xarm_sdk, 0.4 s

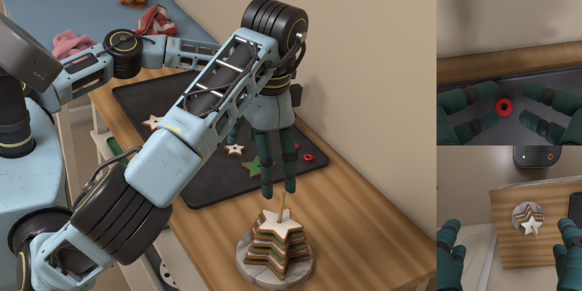R 399 -258 370, 0 0 -100, 0 100 0, 112, tips 19 -66 131, 19 66 131, -19 66 131, -19 -66 131. L 738 246 40, 54 -3 -84, -4 -100 1, 22, tips 19 19 109, 19 -19 109, -19 -19 109, -19 19 109. Base. Camera 73 -852 912, 31 73 -61, 93 -37 4
right.set_servo_cartesian([399.0, -257.8, 369.6, 180.0, -0.1, -180.0])
right.set_gripper_position(850)
right.move_thumb(18.6, -65.8, 131.2)
right.move_index(18.6, 65.7, 131.2)
right.move_middle(-18.6, 65.7, 131.2)
right.move_ring(-18.6, -65.7, 131.2)
left.set_servo_cartesian([738.0, 246.4, 40.0, 179.3, -33.0, -2.0])
left.set_gripper_position(165)
left.move_thumb(18.6, 19.2, 109.2)
left.move_index(18.6, -18.8, 109.3)
left.move_middle(-18.6, -19.3, 109.4)
left.move_ring(-18.6, 18.8, 109.2)
base.move(0.0, 0.0, 0.0)

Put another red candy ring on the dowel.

right.set_servo_cartesian([398.6, -257.9, 369.7, 179.9, -0.1, -180.0])
left.set_servo_cartesian([744.6, 255.0, 37.5, 179.9, -33.1, -1.8])
left.set_gripper_position(168)
left.move_thumb(18.6, 18.5, 108.7)
left.move_index(18.6, -19.0, 109.4)
left.move_middle(-18.6, -19.5, 109.5)
left.move_ring(-18.6, 18.8, 109.6)
base.move(0.0, -0.1, 0.0)
